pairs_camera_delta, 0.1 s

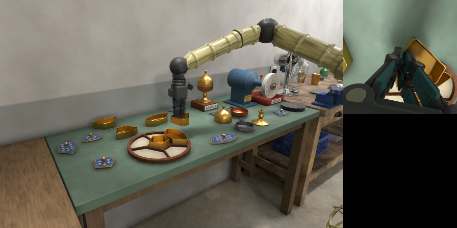R 38 0 1155, 1 94 34, 37 31 -88, 5. Base. Camera 499, -1 -94 -34

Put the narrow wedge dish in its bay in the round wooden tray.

position x=-55 y=+0 z=-16 rotation rx=+0.5 ry=+4.1 rz=+2.0 grip=-4 | base forward=+0 left=+0 turn_left=+0.0
